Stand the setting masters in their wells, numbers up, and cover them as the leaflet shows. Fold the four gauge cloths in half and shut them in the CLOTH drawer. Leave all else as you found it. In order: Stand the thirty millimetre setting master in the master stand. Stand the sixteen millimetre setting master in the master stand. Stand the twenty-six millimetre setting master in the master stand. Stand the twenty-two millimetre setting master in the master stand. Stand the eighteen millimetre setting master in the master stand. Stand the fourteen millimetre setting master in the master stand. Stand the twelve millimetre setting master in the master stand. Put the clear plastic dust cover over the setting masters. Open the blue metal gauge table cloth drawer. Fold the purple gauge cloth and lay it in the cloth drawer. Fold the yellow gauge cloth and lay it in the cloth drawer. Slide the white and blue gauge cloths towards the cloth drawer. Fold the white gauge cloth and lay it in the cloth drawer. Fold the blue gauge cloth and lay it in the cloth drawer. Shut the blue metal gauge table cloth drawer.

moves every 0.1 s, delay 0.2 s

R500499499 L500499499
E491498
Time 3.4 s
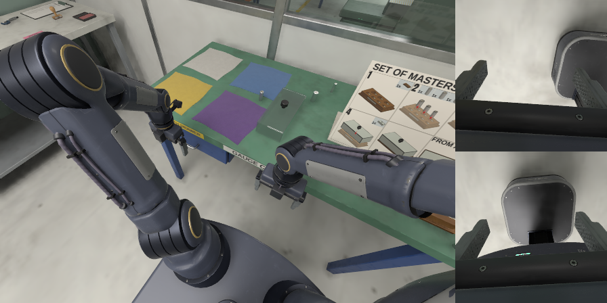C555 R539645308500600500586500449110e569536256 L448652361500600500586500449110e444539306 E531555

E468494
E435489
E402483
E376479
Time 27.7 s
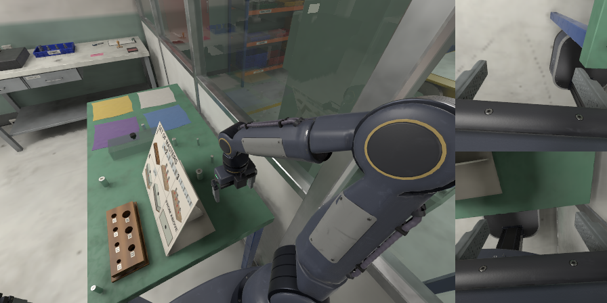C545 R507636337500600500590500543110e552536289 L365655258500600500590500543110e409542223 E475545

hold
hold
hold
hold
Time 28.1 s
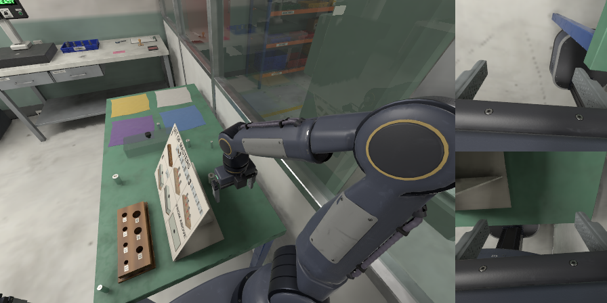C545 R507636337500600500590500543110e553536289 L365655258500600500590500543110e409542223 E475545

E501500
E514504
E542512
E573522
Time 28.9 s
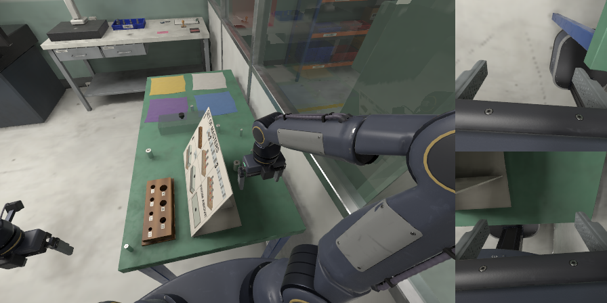C552 R544634330500600500600500509110e570534269 L383653306500600500600500508110e412540258 E496551

hold
hold
hold
hold
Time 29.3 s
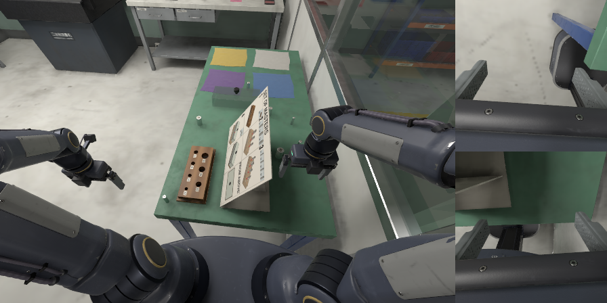C554 R559633322500600500600500493110e575533258 L396652324500600500600500492110e417539272 E505554

hold
hold
R502504507500500500460
R503509517500500500460
R505514527500501500460
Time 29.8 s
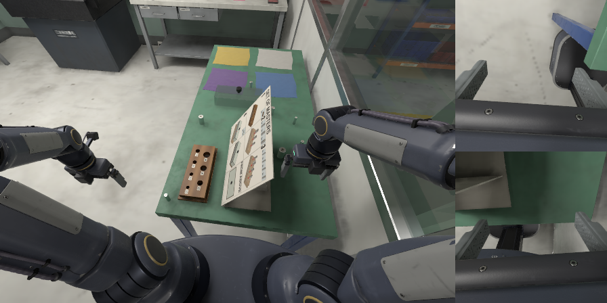C554 R560634324500600500600500492110e574533260 L397652325500600500600500492110e417539273 E505554

R506517533
R507518535501501500468
R507518535
R507519535501501500500
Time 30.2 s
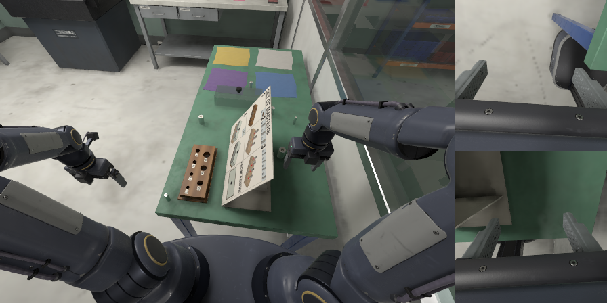C554 R562641337500600499600500491066e566534275 L397652325500600500600500492110e418539272 E505554

R505519535
R502519535
R500520535
R499521535
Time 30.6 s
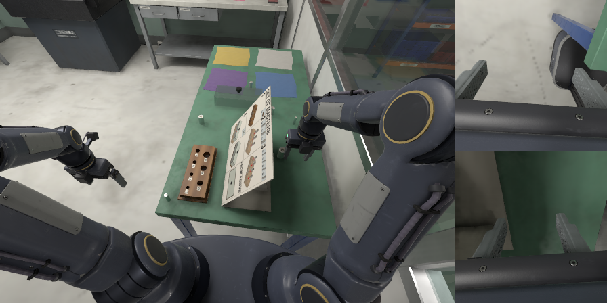C554 R564651355500600500600500490062e562541292 L397652325500600500600500492110e418539272 E505554

R497521534
R497519531
R497517527
R498513521
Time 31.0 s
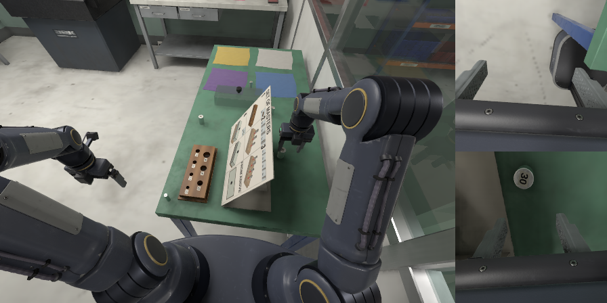C554 R562659369500600500600500490062e559551306 L397652325500600500600500492110e418539272 E505554

R499509515
R500504507
hold
hold
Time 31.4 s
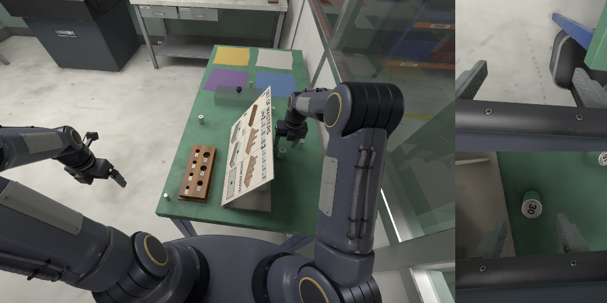C554 R562663375500600500600500490062e558557312 L397652324500600500600500492110e418539272 E505554

R500504499
R501509500
R501514500
R501517500
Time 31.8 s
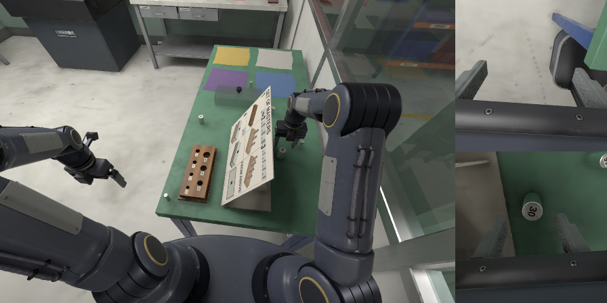C554 R562665375500600500600500490062e558558313 L397652324500600500600500492110e418539272 E505554

R501519500500501500500
R502519500
R501514499
R501509499
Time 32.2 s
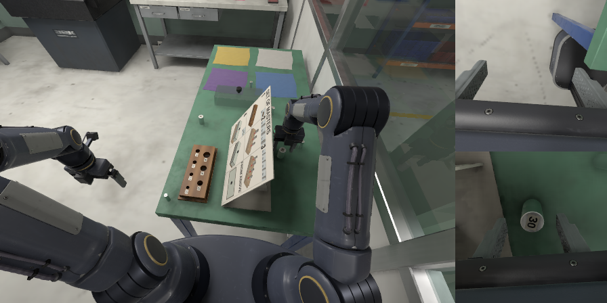C554 R562673375500600500599500489062e558563317 L397652324500600500600500492110e418539272 E505554

hold
hold
hold
R500500499501500500460
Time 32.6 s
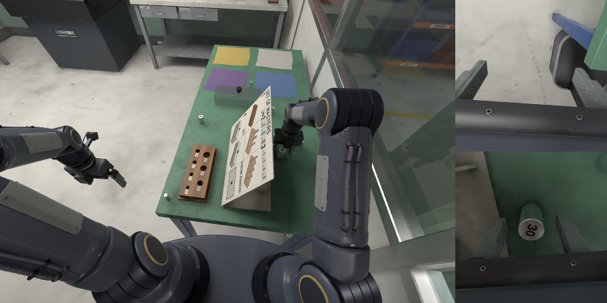C554 R562676375500600500599500489062e558564318 L397652324500600500600500492110e418539272 E505554

R500500499501500500460
R501499499500500500460
R501499499
hold
R500500499500500500470
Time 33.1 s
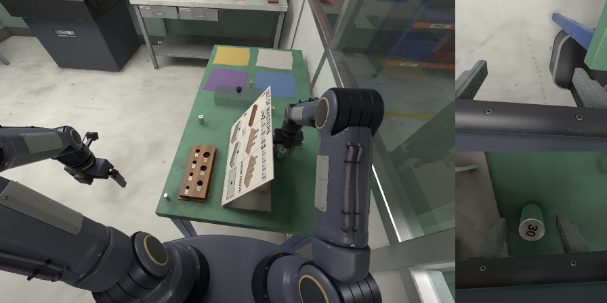C554 R562676375500600500599500489056e558564318 L397652324500600500600500492110e418539272 E505554

hold
hold
hold
hold
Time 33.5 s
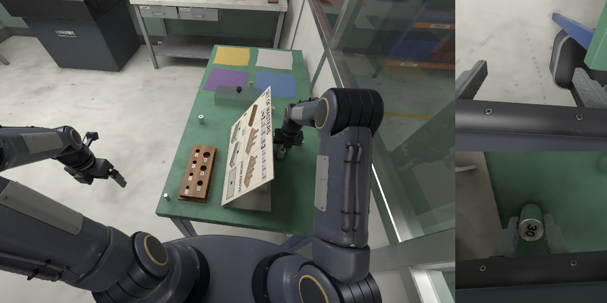C554 R562676376500600500599500489029e558564318 L397652325500600500600500492110e418539272 E505554

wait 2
R501489497
R501477496
R502463495
R502455492500499500500
R503451490e500476477
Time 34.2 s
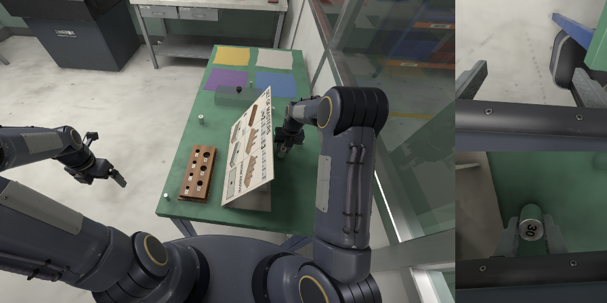C554 R562670374500600500599500489029e558559313 L397652324500600500600500492110e418539272 E505554

R502453489
R502455488
R502454487
R502454487
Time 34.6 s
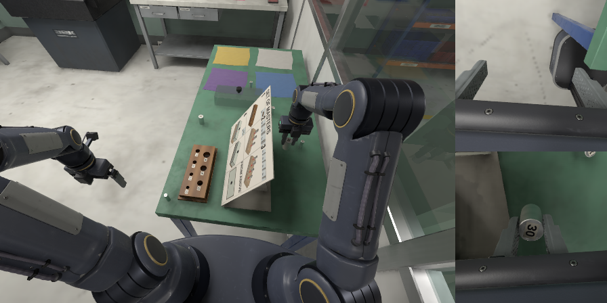C554 R563647370500600500600500490029e559548302 L397652324500600500600500492110e418539272 E505554

R502454487
R502454486
R502454486
R501455487
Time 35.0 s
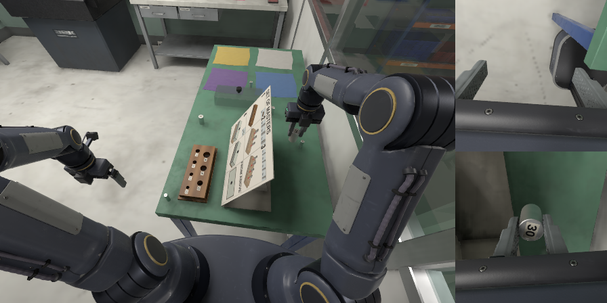C554 R564630365500600500600500490029e561541291 L397652324500600500600500492110e418539272 E505554

R501455487
R498457487
R495461489
R488467492
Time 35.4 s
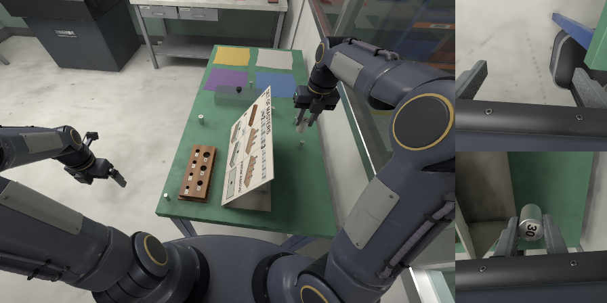C554 R564609359500600500599500490029e564536282 L397652325500600500600500492110e418539272 E505554

R480474495
R472483497
R465489499
R460495502
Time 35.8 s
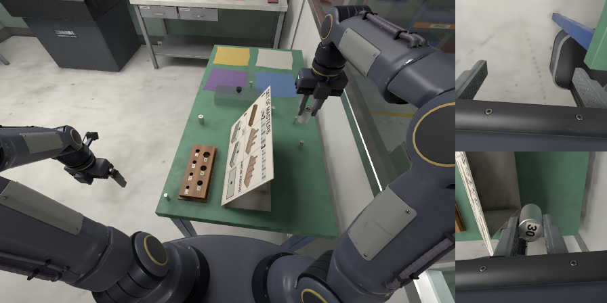C554 R557598357500600500599500490029e562535279 L397652325500600500600500492110e417539272 E505554

R456498503e478502509
R454499504
R455501504
R458505504
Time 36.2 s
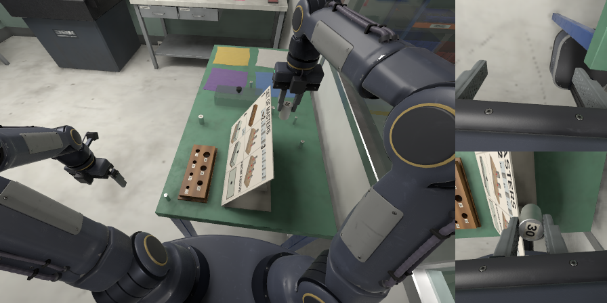C554 R539597358500600500599500490029e553536282 L397652325500600500600500492110e418539272 E505554

R460510504
R464516505
R466522505
R469528505
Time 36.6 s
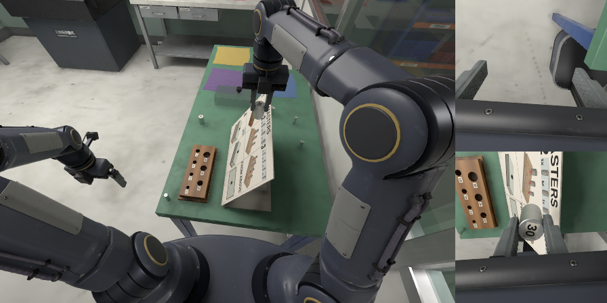C554 R521600361500600500599500490029e545539287 L397652325500600500600500492110e418539272 E505554

R472531505
R473533505
R473534506
R473533506
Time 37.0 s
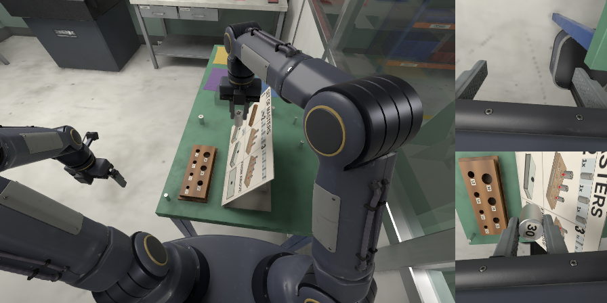C554 R507613364500600500599500490029e536544293 L397652325500600500600500492110e418539272 E505554

R473533506
R473534505
R473534505
R472535506
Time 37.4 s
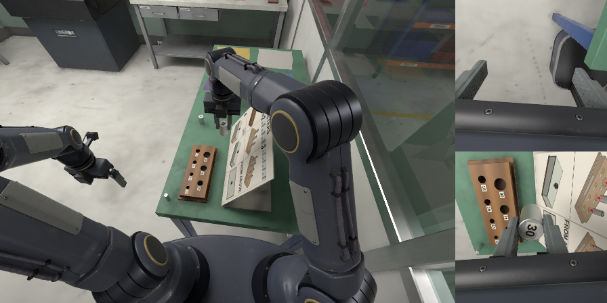C554 R495629367500600500599500490029e528551299 L397652325500600500600500492110e418539272 E505554

R474534506
R477535505
R480536503
R488536502
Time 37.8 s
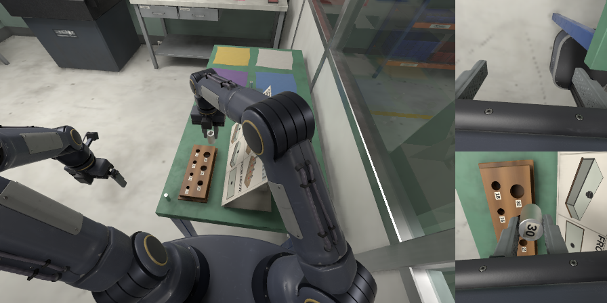C554 R483645369500600500600500490029e519562305 L397652324500600500600500492110e418539272 E505554

R496533501e489518508
R500527499e492514506
R501519499e495510504
R501509499
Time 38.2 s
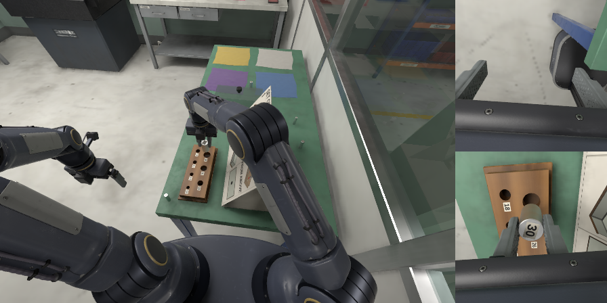C554 R478660371500600500599500490029e514570309 L397652324500600500600500492110e418539272 E505554

hold
hold
hold
R502501499
R502503500
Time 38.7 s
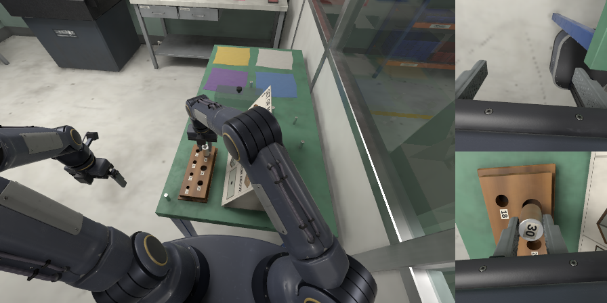C554 R478664371500600500600500490029e513571309 L397652324500600500600500492110e418539272 E505554

R502504500
R501504500
R501504499
R501503499
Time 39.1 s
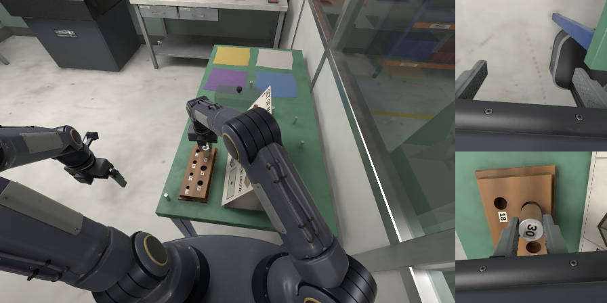C554 R479667371500600500600500490029e513572310 L397652324500600500600500492110e418539272 E505554

R501503499
R501504499
R501504499
R501504499
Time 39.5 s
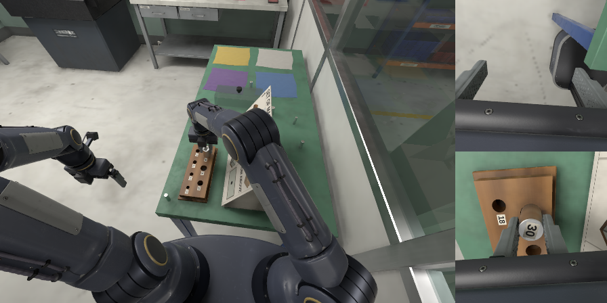C554 R479669371500600500600500490029e513573311 L397652324500600500600500492110e418539272 E505554

R501504499
R501504498
R500504498
R500503499
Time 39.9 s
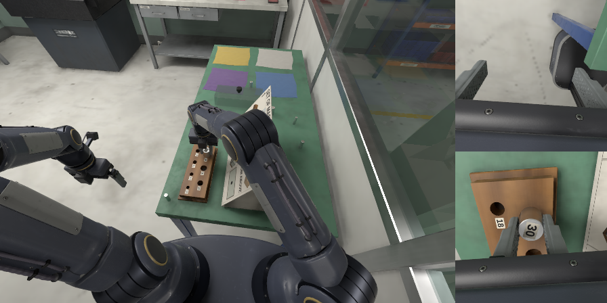C554 R479672371500600500600500490029e512574311 L397652324500600500600500492110e418539272 E505554

R501502499
R501501499
R501502499
R501503499
R501499499
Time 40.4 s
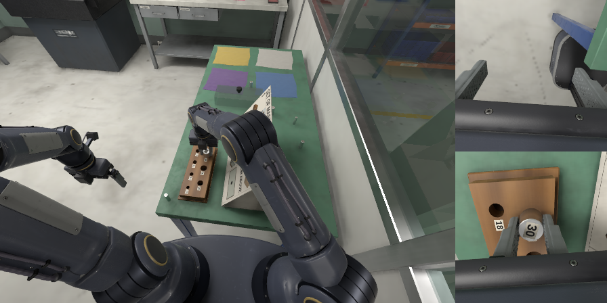C554 R478673371500600500600500490029e512575312 L397652325500600500600500492110e418539272 E505554

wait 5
R501499499500500500515
hold
hold
hold
hold
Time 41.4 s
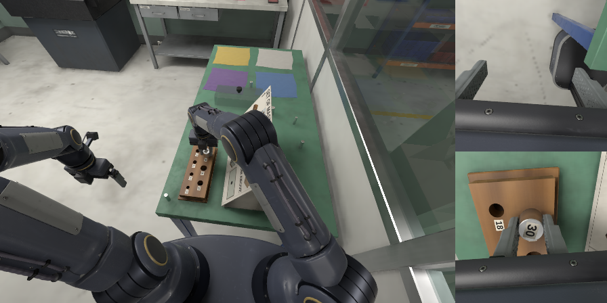C554 R479673371500600500600500490029e512575312 L397652325500600500600500492110e418539272 E505554

hold
hold
hold
R501488499
R501475499
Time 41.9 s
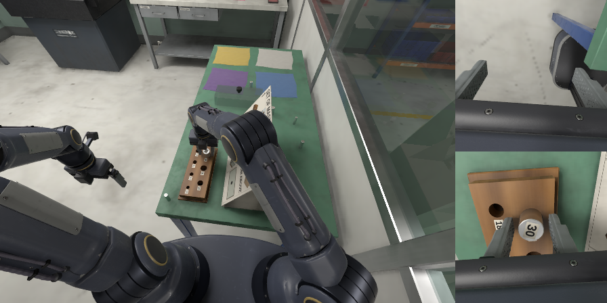C554 R479672371500600500600500490044e512575312 L397652325500600500600500492110e418539272 E505554

R501462499
R503456498
R509454497500501501500
R515456496
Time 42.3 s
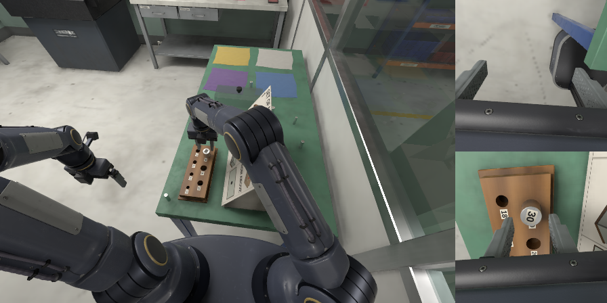C554 R479656371500600501599500490044e515568308 L397652324500600500600500492110e418539272 E505554

R523460495
R528463494
R531464493
R534463492
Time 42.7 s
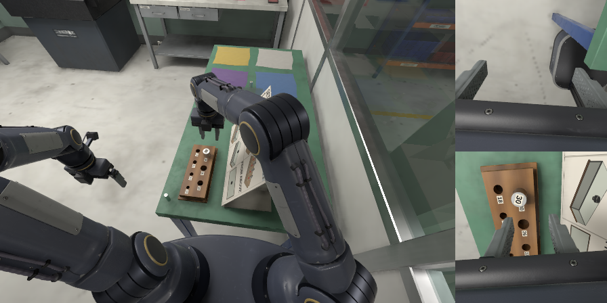C554 R489639369499600500599501489044e523557303 L397652325500600500600500492110e418539272 E505554

R534464492
R533465493
R534464493
R534463492
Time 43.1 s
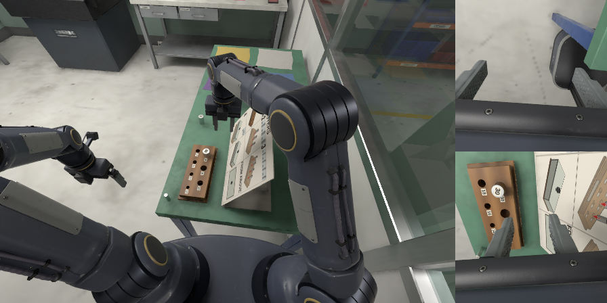C554 R502625367499600501599501489044e533547297 L397652325500600500600500492110e418539272 E505554

R535465492
R535468493
R538473495
R541479496
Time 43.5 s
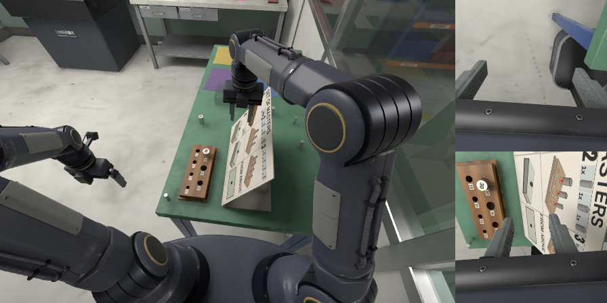C554 R516610364499600500599501489044e543541291 L397652325500600500600500492110e418539272 E505554

R545488497
R546494498
R549497499e516497496
R549499500
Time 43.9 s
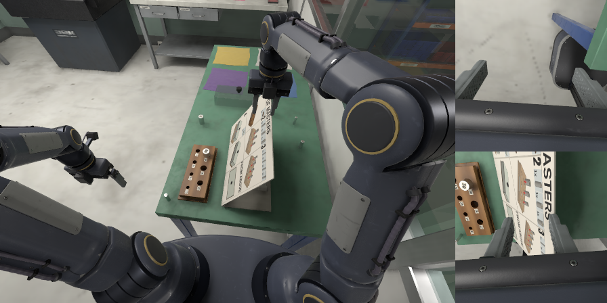C554 R537604363499600500599501489044e552538287 L397652325500600500600500492110e418539272 E505554

R548503501
R547506502
R541512505
R535520509
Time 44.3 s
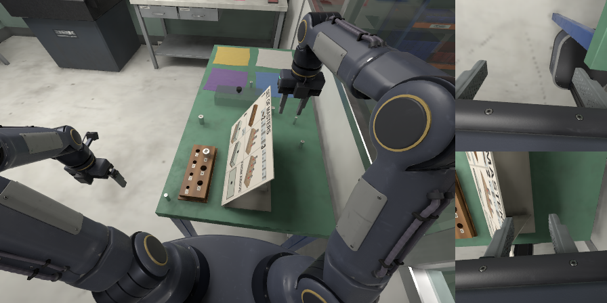C554 R555606364499600500599501489044e559538286 L397652325500600500600500492110e418539272 E505554

R528529513
R525535516
R522537517
R522537517
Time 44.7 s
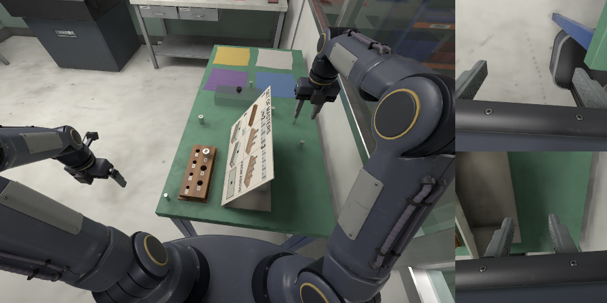C554 R569620371499600500599501489044e563542294 L397652325500600500600500492110e418539272 E505554

R522538518
R522539518
R522540518
R521539517
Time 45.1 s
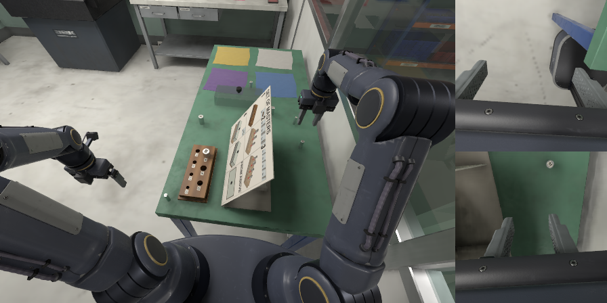C554 R577635378499600500599501489044e565551305 L397652325500600500600500492110e418539272 E505554

R520539517
R519539515
R513538509
R506535504
